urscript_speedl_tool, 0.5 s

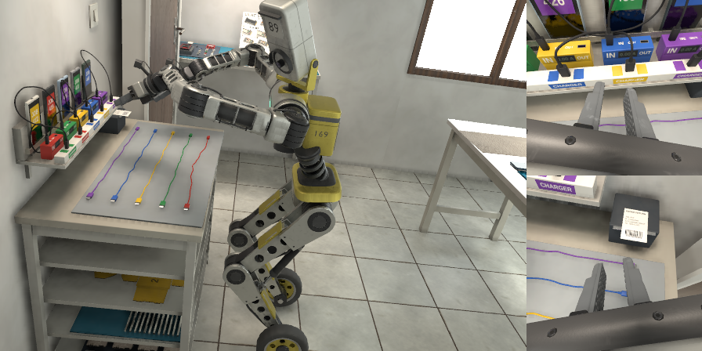R -357 615 1825, -76 64 -5, -28 -25 93, 23. L -431 564 1568, -82 57 6, 21 20 96, 25. Base. Camera 792, 6 45 89, 99 -13 0

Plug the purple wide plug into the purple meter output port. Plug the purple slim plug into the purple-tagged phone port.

speedl(in_tool([-0.031, 0.014, 0.056, 0.15, -0.36, -0.52]), a=5) # right
rq_move(202) # right
speedl(in_tool([-0.100, -0.079, -0.009, -0.15, -0.36, 0.59]), a=5) # left
rq_move(197) # left
set_base([0.000, 0.000, 0.000])
